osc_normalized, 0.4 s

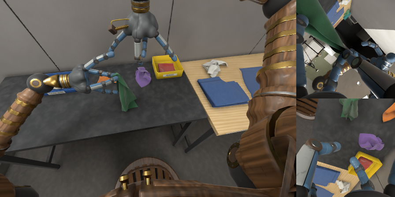R 566 -63 332, 0 2 -100, 93 -36 -1, 40, tips 0 -30 179, 146 0 157, 0 29 179, -146 0 158. L 536 82 265, 14 -98 -15, 99 14 0, 0, tips 0 5 181, 116 0 177, 0 -12 183, -115 0 177. Base. Head -10 54. Camera 108 -10 648, 58 -10 -81, -17 -99 0

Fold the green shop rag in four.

[-0.001, -0.205, 0.030, 0.235, -0.027, 0.123, 0.59, 0.000, 0.000, 0.000, 0.000, 0.000, 0.000, 0.000, 0.000, 0.000, 0.000, 0.000, 0.000, 0.016, 0.042, 0.130, 0.202, 0.013, -0.055, 1.00, 0.000, 0.000, 0.000, 0.000, 0.000, 0.000, 0.000, 0.000, 0.000, 0.000, 0.000, 0.000, 0.000, 0.000, 0.000, 0.000, 0.000]
